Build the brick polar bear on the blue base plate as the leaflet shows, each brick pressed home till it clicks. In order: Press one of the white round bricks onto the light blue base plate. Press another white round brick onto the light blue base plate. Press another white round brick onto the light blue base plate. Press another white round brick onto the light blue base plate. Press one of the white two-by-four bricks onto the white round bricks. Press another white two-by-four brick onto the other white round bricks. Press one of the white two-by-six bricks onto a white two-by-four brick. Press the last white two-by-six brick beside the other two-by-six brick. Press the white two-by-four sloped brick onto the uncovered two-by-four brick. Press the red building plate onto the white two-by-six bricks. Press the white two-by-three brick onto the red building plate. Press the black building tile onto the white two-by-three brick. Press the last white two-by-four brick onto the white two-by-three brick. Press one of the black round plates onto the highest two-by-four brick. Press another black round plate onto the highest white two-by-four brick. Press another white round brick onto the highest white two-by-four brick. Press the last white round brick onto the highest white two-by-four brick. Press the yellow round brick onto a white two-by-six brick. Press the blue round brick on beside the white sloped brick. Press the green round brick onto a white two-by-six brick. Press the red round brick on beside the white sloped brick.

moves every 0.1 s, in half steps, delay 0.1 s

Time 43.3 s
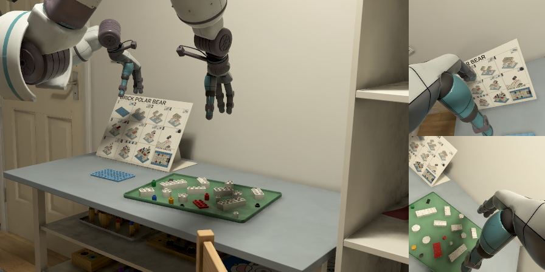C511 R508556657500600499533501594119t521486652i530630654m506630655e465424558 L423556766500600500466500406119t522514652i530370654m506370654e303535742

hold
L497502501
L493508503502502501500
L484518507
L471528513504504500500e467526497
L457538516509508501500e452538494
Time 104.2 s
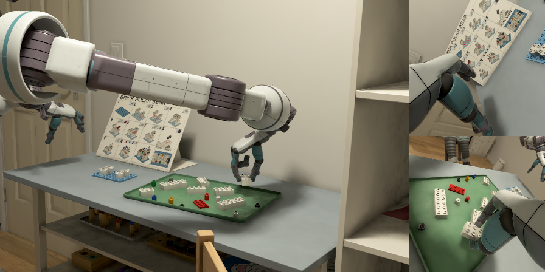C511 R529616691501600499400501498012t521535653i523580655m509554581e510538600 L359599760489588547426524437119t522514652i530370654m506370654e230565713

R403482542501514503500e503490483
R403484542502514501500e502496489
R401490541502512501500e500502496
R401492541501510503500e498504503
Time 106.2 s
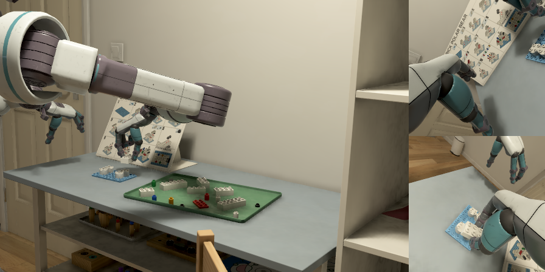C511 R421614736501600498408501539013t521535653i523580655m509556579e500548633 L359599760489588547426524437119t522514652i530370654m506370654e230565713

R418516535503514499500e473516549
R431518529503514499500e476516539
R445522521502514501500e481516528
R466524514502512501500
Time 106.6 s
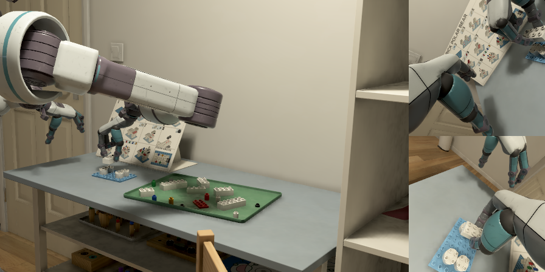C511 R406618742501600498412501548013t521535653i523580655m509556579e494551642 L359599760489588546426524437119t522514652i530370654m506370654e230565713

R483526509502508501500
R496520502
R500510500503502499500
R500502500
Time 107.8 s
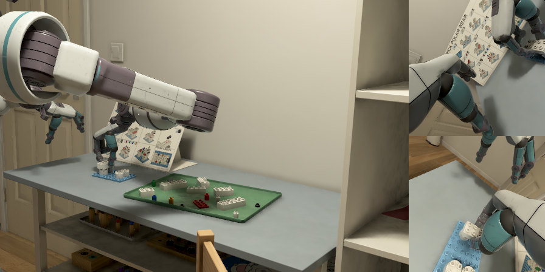C511 R403623743501600500416501554013t521535653i523580655m509556579e493554642 L359599760489588547426524437119t522514652i530370654m506370654e230565713

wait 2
R500508500
R500520500
R500528500
R500532500
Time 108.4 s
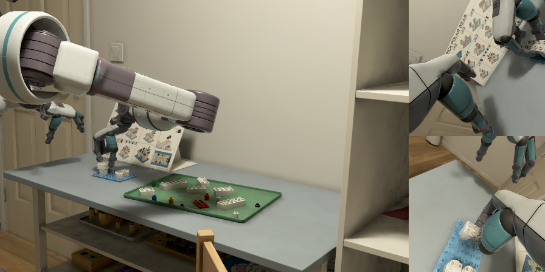C511 R403623743501600500416500554013t521535653i523580654m509556579e493555642 L359599760489588547426524437119t522514652i530370654m506370654e230565713

R500532500
R501530498
hold
hold
hold
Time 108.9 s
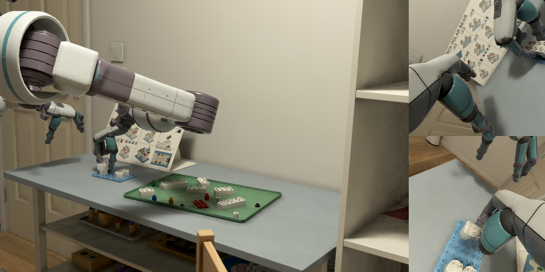C511 R403624743501600501416500554013t521534653i523579654m509556579e493555642 L359599760489588547426524437119t522514652i530370654m506370654e230565713

hold
R502502501t501516496i502485496
R503500499t500501500i500499500
Rt500499500i500500499
Ri500501500
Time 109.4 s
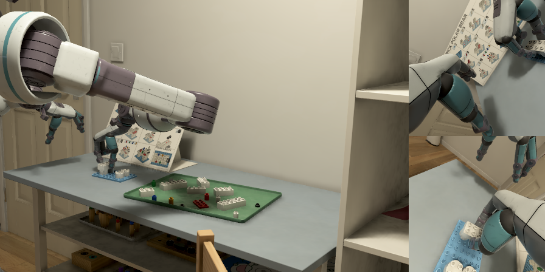C511 R403624743501600500416501554016t521532653i523581654m509556579e493555642 L359599760489588546426524437119t522514652i530370654m506370654e230565713

R500502500t500499500
R500496500i500501500
R503478499500496500500t500495500i499504500m500500501
R511460497500490500500t501492500i499509500m500499506
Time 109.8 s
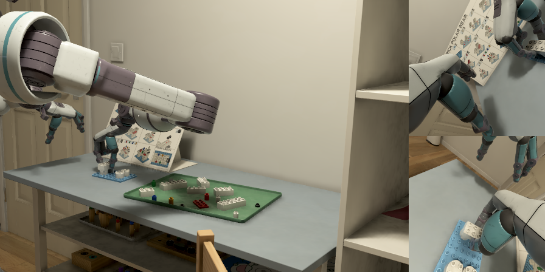C511 R404622743501600500415501553019t521531653i523583654m509556579e493554642 L359599760489588546426524437119t522514652i530370654m506370654e230565713

R537454489500480500500t500494499m500500507
R566460479497472501500t500498500i499504500m500500507
R590468475497470501500m500500507e526474464
R604478471499472502500m500499506e527474458
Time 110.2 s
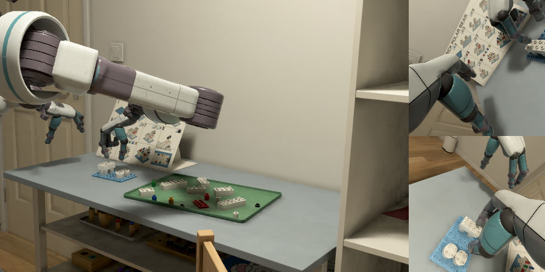C511 R416613739501600500407501537027t521525653i522590654m509555587e497549637 L359599760489588547426524437119t522514652i530370654m506370654e230565713

R607486469499476502500m500499505e524480456
R607492469498478499500m500500502e520486459
R607496469498478499500m500500502e517488464
R609500470498480499500e515488467
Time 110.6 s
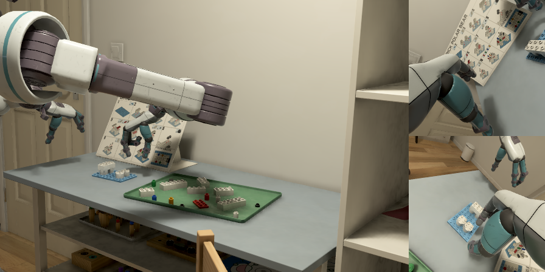C511 R440611732500600501402500520027t521526653i522590654m509555592e503546627 L359599760489588546426524437119t522514652i530370654m506370654e230565713

R609500470498482499500e513486471
R608502467497482498500e511488474
R608504467497480498500e508490479
R607506469498478499500e507492485
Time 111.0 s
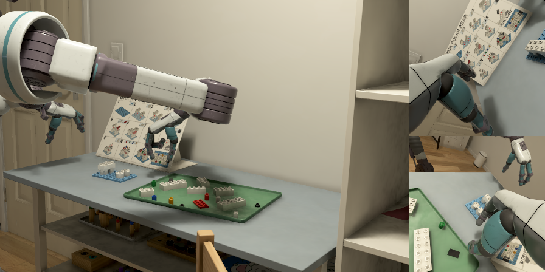C511 R463611725500600500400500505026t521526653i522590654m509554593e505543620 L359599760489588547426524437119t522514652i530370654m506370654e230565713

R609510470498478499500e505492491
R606514471497476498500e502492501
R598516473498474499500
R584520476498474499500
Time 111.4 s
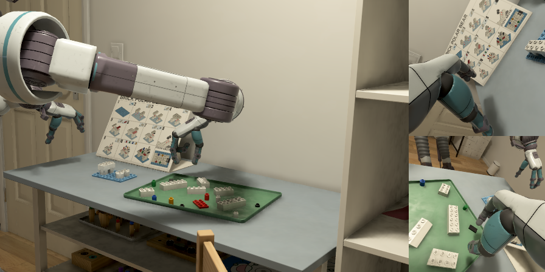C511 R486613719499600500401499487026t521526653i522590654m509554593e506542619 L359599760489588547426524437119t522514652i530370654m506370654e230565713

R562526482498476496500
R541528490498478496500
R520528493498486496500
R508526498499492497500
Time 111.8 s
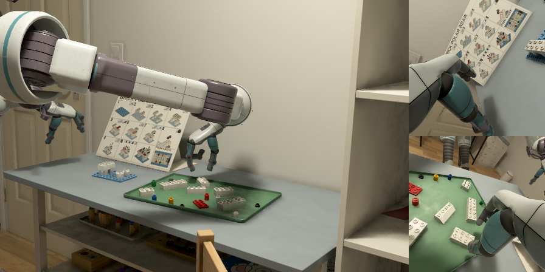C511 R496619716500600500404500473026t521526653i522590654m509554593e505544622 L359599760489588546426524437119t522514652i530370654m506370654e230565713

hold
R500506500
hold
hold
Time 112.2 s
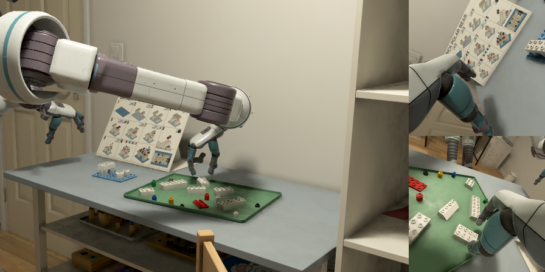C511 R496621716500600500404500471026t521526653i522590654m509554593e504545623 L359599760489588547426524437119t522514652i530370654m506370654e230565713

R503502490
R506508483
R505518484
R502526492
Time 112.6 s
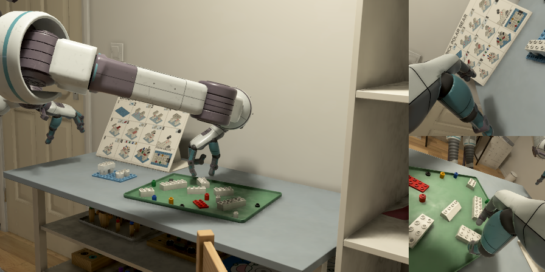C511 R497623713501600500404500471026t521526653i522590654m509554593e505545620 L359599760489588547426524437119t522514652i530370654m506370654e230565713

R501526498e499504506
R499524502
R500518500
R500514500
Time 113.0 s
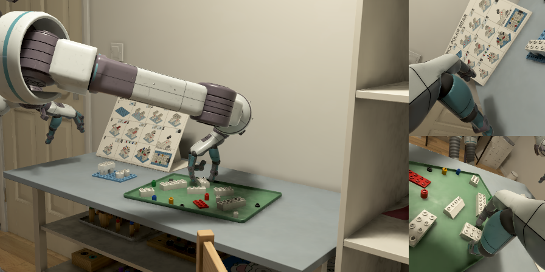C511 R497628713500600499404500471026t521526653i522590654m509554593e504547621 L359599760489588546426524437119t522514652i530370654m506370654e230565713

R500508500500500500500
hold
R500500500
hold
Rt500503500i500499500
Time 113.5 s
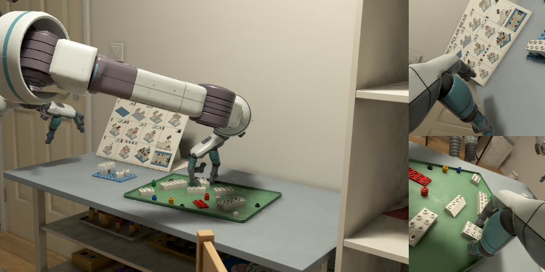C511 R497629713500600499404500471026t521526653i522590654m509554593e504547621 L359599760489588547426524437119t522514652i530370654m506370654e230565713

R500498500t500506500i500496500
hold
Rt500505500i500496500
Rt500505500i501496500
Ri501496500
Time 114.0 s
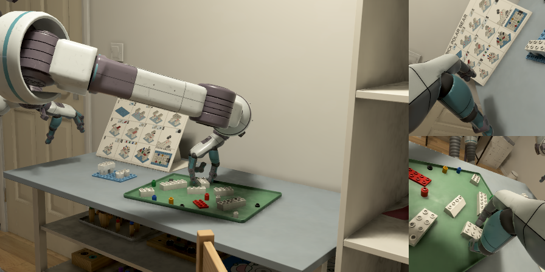C511 R497629713500600499404500471018t521532653i522586655m509554593e504547621 L359599760489588547426524437119t522514652i530370654m506370654e230565713

Rt500504500i501496500
Rt500500499i499500500
Rt501511497i501490498m500500498
Rt502522493i503479494m500499496
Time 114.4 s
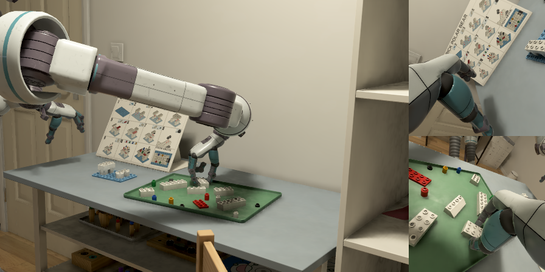C511 R497629713500600499404500471014t522535653i523584655m509555593e504547621 L359599760489588547426524437119t522514652i530370654m506370654e230565713

Rt503529490i505471490
Rm500500496
Rt503528490m500500496
Rm500500496
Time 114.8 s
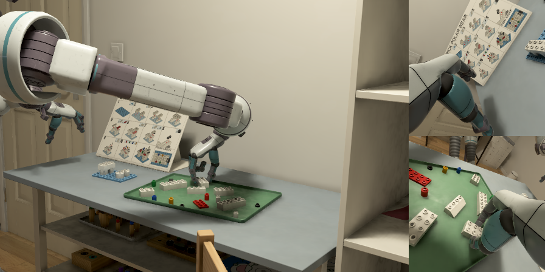C511 R497629713500600499404500471011t522537652i523582654m509554587e504547621 L359599760489588547426524437119t522514652i530370654m506370654e230565713

Rt503528491m500500496
R500498500
R500494500m500500496
R497476501500504500500
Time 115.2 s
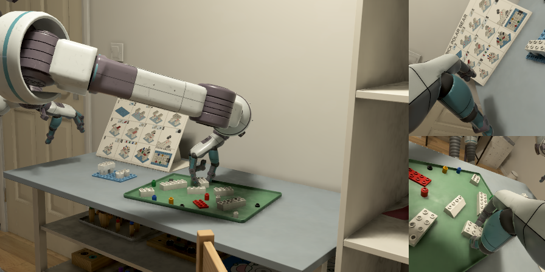C511 R497628713500600499404500471011t521537653i523582654m509554583e504547621 L359599760489588547426524437119t522514652i530370654m506370654e230565713

R489456503500512500500m500500496
R467442508500520500500
R443442513500526500500e513478475
R420454520499530502500m500502499e510482480
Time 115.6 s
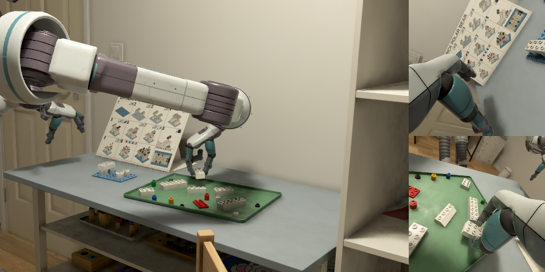C511 R490617715501600499401501484011t521537653i523582654m509554579e506543617 L359599760489588547426524437119t522514652i530370654m506370654e230565713

R404468524501530503500e505494484
R397480527502528501500e501502491
R396488526502524501500e499504502
R394494525501522503500e497508510
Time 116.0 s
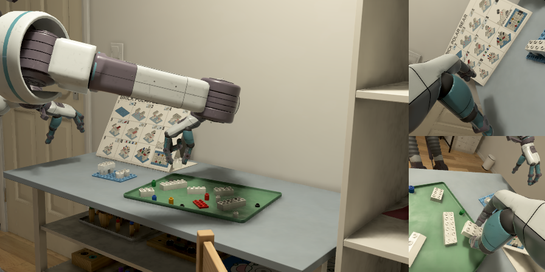C511 R468612720502600499400502505012t521537653i523582654m509556579e507542616 L359599760489588547426524437119t522514652i530370654m506370654e230565713

R393498527501522503500e493510515
R395502528501522503500e491512518
R394506525501522503500e490514524
R394510525502524501500e490514524
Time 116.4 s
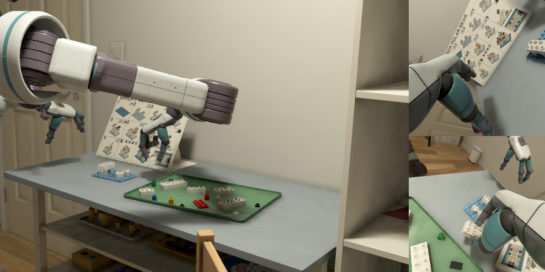C511 R445612726501600498402501522012t521537653i523582654m509556579e505544621 L359599760489588546426524437119t522514652i530370654m506370654e230565713

R398512525503526502500e489516522
R407516523503528502500e488516523
R421524518502528501500e488516521
R445526514502524501500e490516513
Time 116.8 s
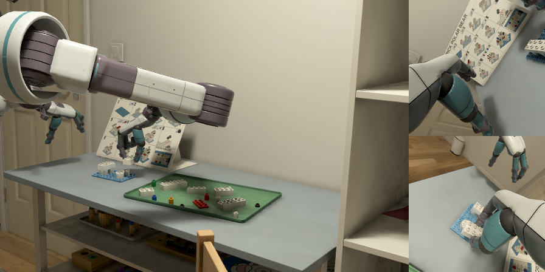C511 R425615731501600499409502541012t521537653i523582654m509556579e502547626 L359599760489588547426524437119t522514652i530370654m506370654e230565713

R467530508502520501500e495514504
R482530503502514501500
R493524503
R499514502502502501500
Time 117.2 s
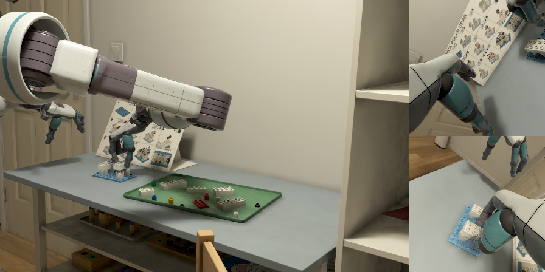C511 R421621732501600499414501551012t521537653i523582654m509556579e501550627 L359599760489588547426524437119t522514652i530370654m506370654e230565713

hold
hold
hold
R504502498501504503500
R507504497502506504500
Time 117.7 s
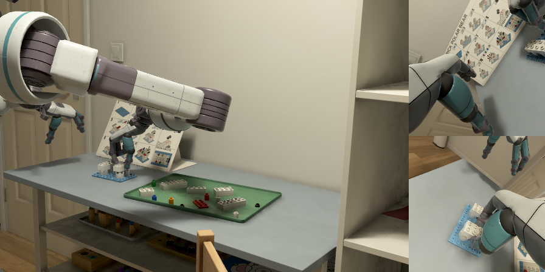C511 R421622732500600499414500551012t521537653i523582654m509556579e501551626 L359599760489588547426524437119t522514652i530370654m506370654e230565713

hold
hold
R500502500
R500504500
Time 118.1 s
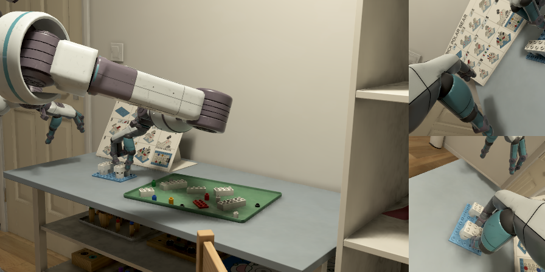C511 R421622732499600500415499553012t521537653i523582654m509556579e502551625 L359599760489588547426524437119t522514652i530370654m506370654e230565713

R500504500
R500504500
hold
hold
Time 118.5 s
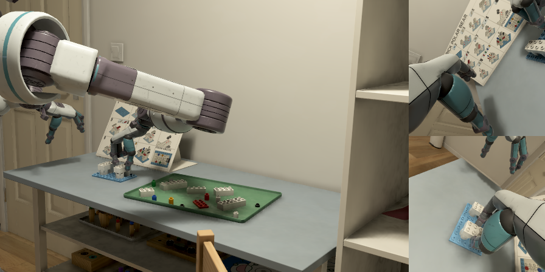C511 R421623732499600500415499553012t521537653i523582654m509556579e502551625 L359599760489588547426524437119t522514652i530370654m506370654e230565713

R500504500
R500514500
R500524500
R500528500t505528490
R500532500t503528490
R500530500
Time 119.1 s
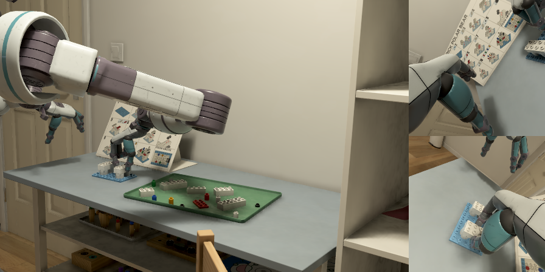C511 R421624732499600501416498553012t521537653i523582654m509556579e501552625 L359599760489588547426524437119t522514652i530370654m506370654e230565713

hold
R501530498497500501500
hold
hold
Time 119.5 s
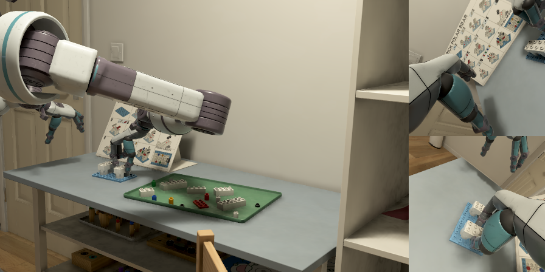C511 R421624732498600501416498554012t521536652i523581654m509556579e501552625 L359599760489588547426524437119t522514652i530370654m506370654e230565713

R502502501t502515496i502486496
Rt500501500i500499500
R500504500t500499500i500501500
hold
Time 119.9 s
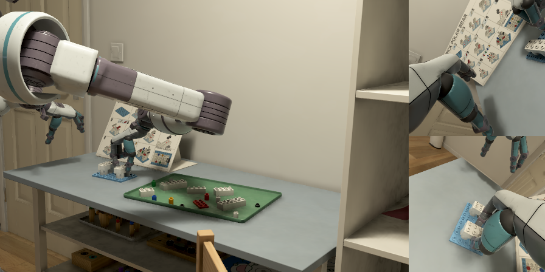C511 R421624732498600500416498553015t521534653i523583654m509556579e501552625 L359599760489588546426524437119t522514652i530370654m506370654e230565713

Rt500500499
R501498498500498500500t500499500i500500499
R507478497500488500500t500495500i499504500m500500501
R516458493500476500500t501488500i499511500m500499506
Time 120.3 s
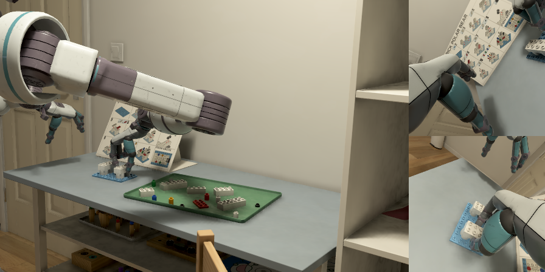C511 R421624732498600500415499552017t521533653i523584654m509556579e501552625 L359599760489588547426524437119t522514652i530370654m506370654e230565713

R541454478500460500500t501486501i499515501m500500507
R569460462499444497500t500487501i499514501m500500507
R595472450498440499500t500488500i500511500m500500507e513474482
R609486442498442499500t500489500i500510500m500499506e514474476
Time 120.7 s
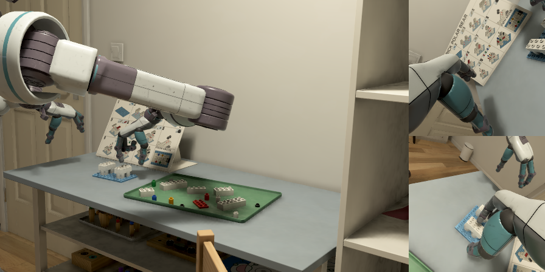C511 R436614724499600500401499515041t521517653i521602655m509555587e504547622 L359599760489588547426524437119t522514652i530370654m506370654e230565713

R614496438498444499500t500489500i500511500m500499505e513480475
R612502439497444498500t500489500i500511500e509486482
R602510447497444498500t500488500i500511500e504490493
R585516455497446498500t500488500i500511500e501494503
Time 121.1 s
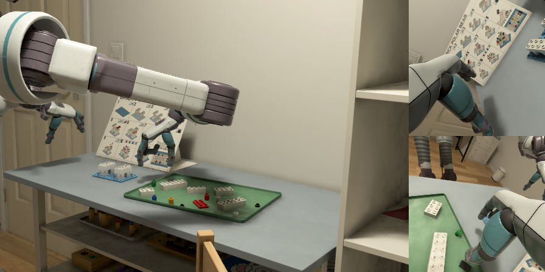C511 R459614711499600501404499474061t521503653i522615655m509554592e506544616 L359599760489588547426524437119t522514652i530370654m506370654e230565713

R562520467498452496500t500491500
R540522480498460496500i500503500
R520526491498472496500i500499500
R507524497498484496500i500499500
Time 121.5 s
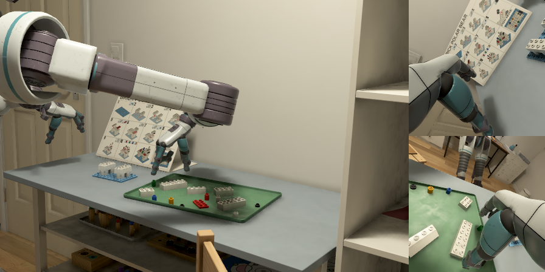C511 R469619706499600500415500447074t521494653i522622655m509554592e506545618 L359599760489588547426524437119t522514652i530370654m506370654e230565713

R501516498
hold
hold
hold
R504502493
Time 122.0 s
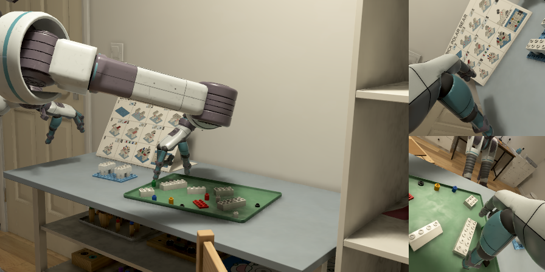C511 R469621706500600499417500444074t521494653i522622655m509554592e505545619 L359599760489588547426524437119t522514652i530370654m506370654e230565713

R508506486
R508514486
R504522493
R501526498
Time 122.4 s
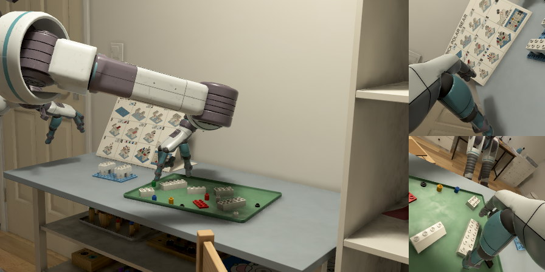C511 R471623703501600500417500444074t521494653i522622655m509554592e505546617 L359599760489588547426524437119t522514652i530370654m506370654e230565713

R500524500
R500518500
R500512500
R500506500
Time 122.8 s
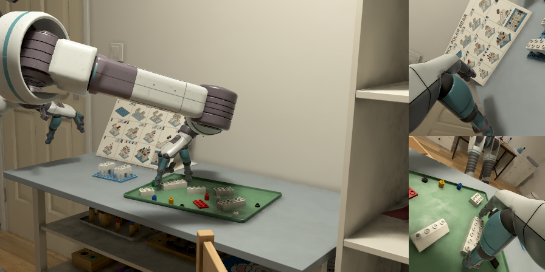C511 R471628703500600499417500444074t521494653i522622655m509554592e505548618 L359599760489588546426524437119t522514652i530370654m506370654e230565713

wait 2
Rt500503500i500497500
Rt500504500i500495500
Rt500504500
Rt500504500i500496500
Rt500504500i500496500
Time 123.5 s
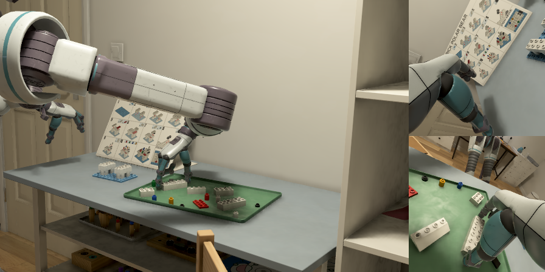C511 R471628703501600499417500444066t521499653i522616655m509554592e505548618 L359599760489588547426524437119t522514652i530370654m506370654e230565713

Rt500504500i500496500
Rt500501500i499500500
Rt500509501i500491501m500500499
Rt500521501i501480501m500500496
Rt501530500i503470500
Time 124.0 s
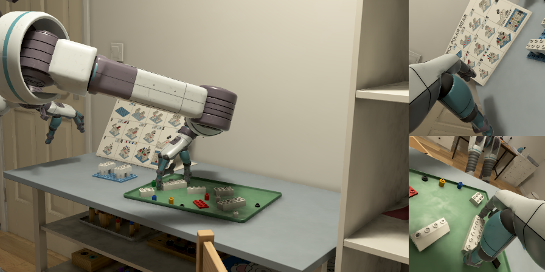C511 R471628703501600499417500444062t521502654i521614655m509555592e505548618 L359599760489588547426524437119t522514652i530370654m506370654e230565713

Rm500500496
R500498500m500500496
R499484502500502500500i502471499m500500496e504488498
R496458502500508500500m500500496e509478493
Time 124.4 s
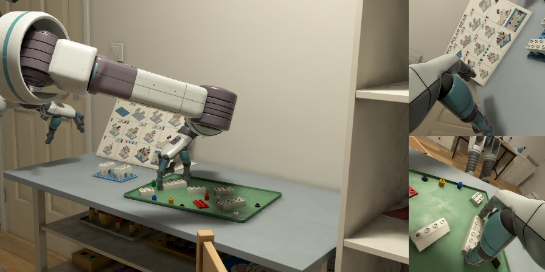C511 R471628703500600499417500444061t521503654i522612655m509555586e505547617 L359599760489588546426524437119t522514652i530370654m506370654e230565713

R483436513500522500500m500500496e509476489
R460424525500538500500e508478486
R436428541500546500500i502472499m500500496e504484498
R413448555501550503500e498496515
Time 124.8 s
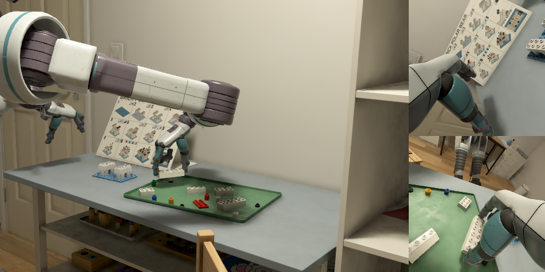C511 R465613708501600500407501463061t521503654i522612655m509555582e507542616 L359599760489588547426524437119t522514652i530370654m506370654e230565713

R399470568501550503500e491506530
R395486570501546503500m500501499e486514538
R392496571502542501500e482514545
R393502569502544501500e481516547
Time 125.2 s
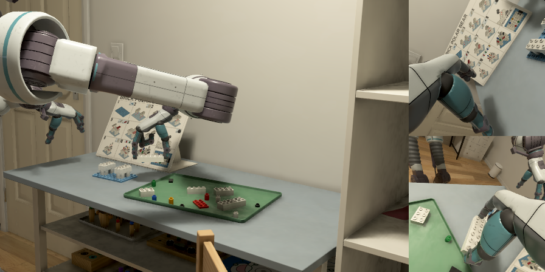C511 R443608722501600498400501498061t521502654i521612655m509555579e504544625 L359599760489588547426524437119t522514652i530370654m506370654e230565713

R400508566503546502500e481516543
R408516559503546502500e481518535
R427520547503544502500e485516526
R448528532503540502500e491514511
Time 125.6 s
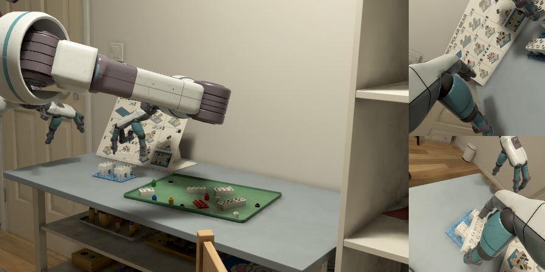C511 R422610736501600498405502532061t521502654i521612655m509556579e499547634 L359599760489588547426524437119t522514652i530370654m506370654e230565713

R470532519504532500500
R486530508504520500500
R493524500502510501500
R497512501502504501500
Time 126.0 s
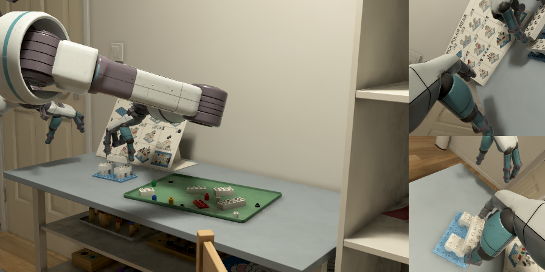C511 R416616739501600499414501550061t521502654i521612655m509556579e498550634 L359599760489588547426524437119t522514652i530370654m506370654e230565713

hold
hold
hold
R503502499
hold
